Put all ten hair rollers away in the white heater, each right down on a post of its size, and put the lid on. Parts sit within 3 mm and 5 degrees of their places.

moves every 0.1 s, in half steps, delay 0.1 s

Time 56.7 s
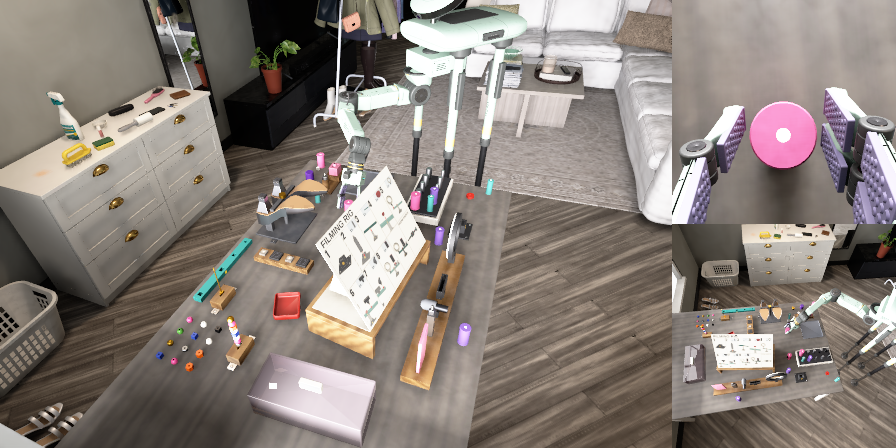C538 R497754598477587456412500547054e502694714

hold
R500500500500500500474
hold
hold
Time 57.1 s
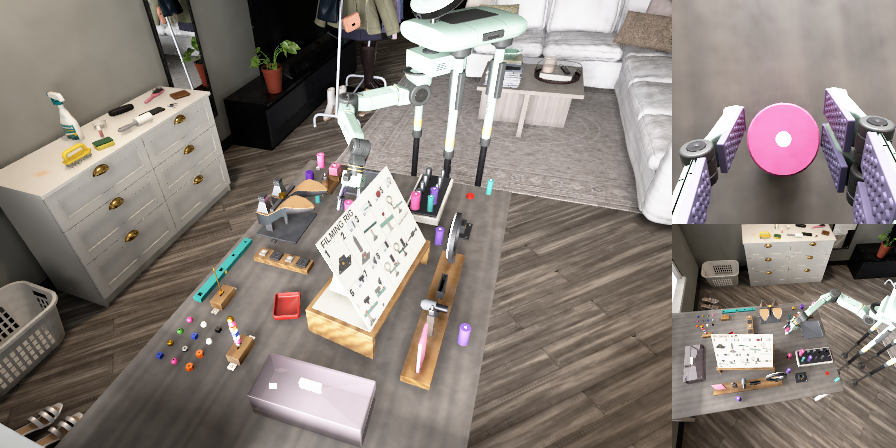C538 R497755597477587456412500547052e502695714

hold
hold
hold
hold
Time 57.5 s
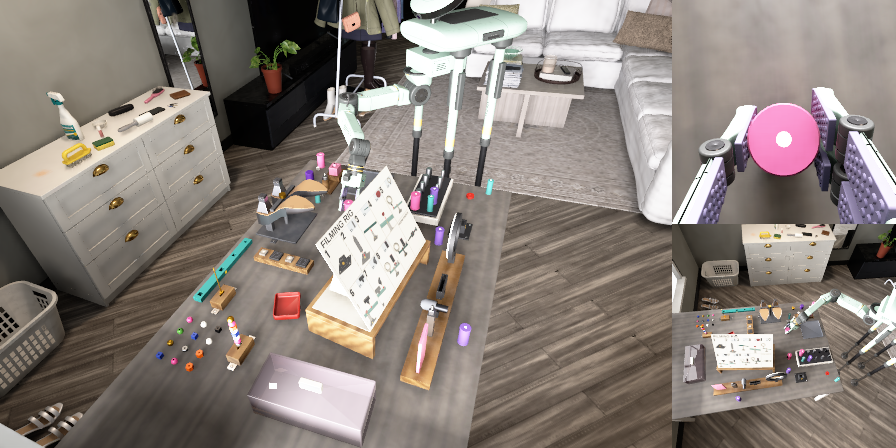C538 R497755597477587456412500547037e502695714

hold
hold
hold
R500474500
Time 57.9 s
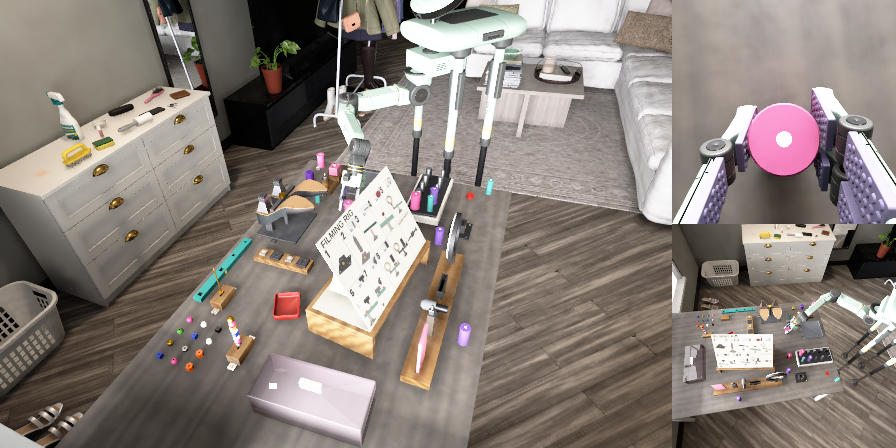C538 R497755597477587456412500547036e502695714

R506448501
R526430506500498500500
R552430512500494500500
R573438517500490500500
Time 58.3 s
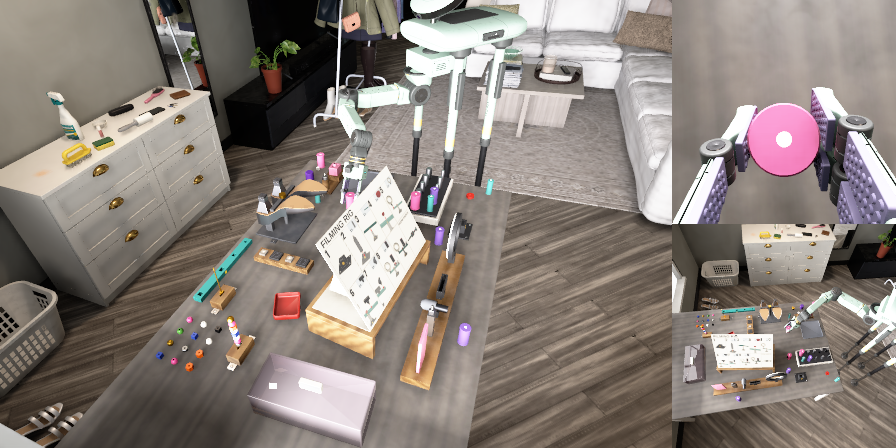C538 R501744598477587455411500546036e502690715

R587450520502488499500
R595456521502486499500
R597458520502486499500
R598458522502486499500
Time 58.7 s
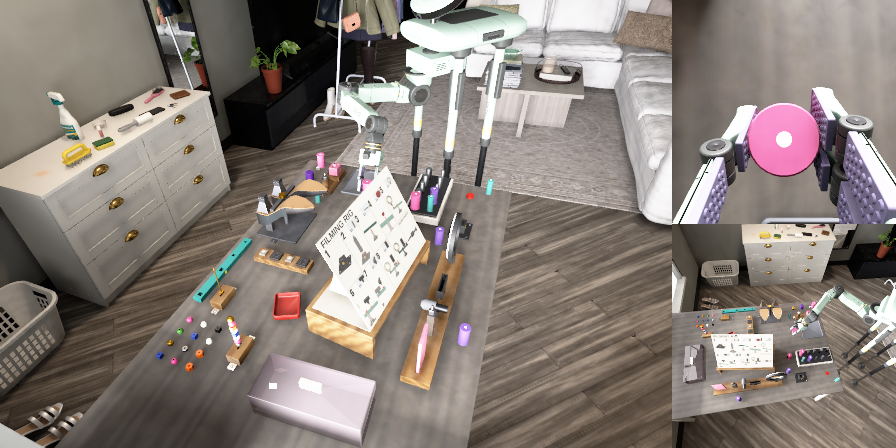C538 R519733602481587454407500538036e503683717

R601458522500486500500
R602464524500486500500
R604470523502484499500
R607480523502484499500
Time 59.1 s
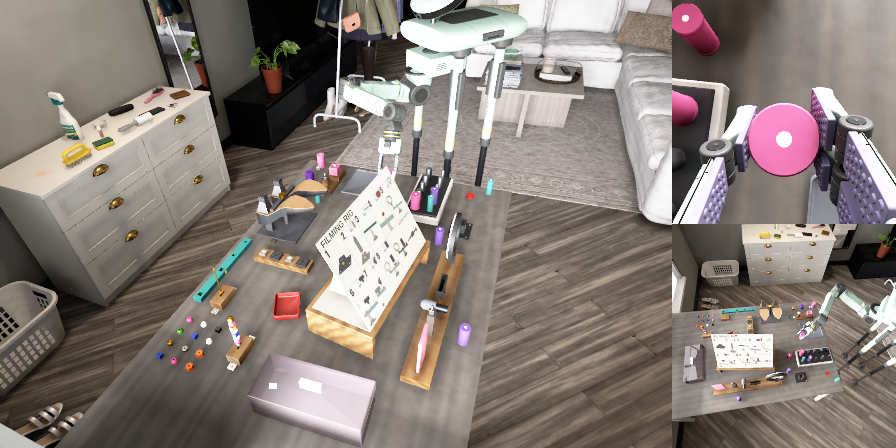C538 R540725607485586452404500529036e504677716

R607488523502486499500
R599500523500488500500
R591506522500488500500
R576508518500488500500
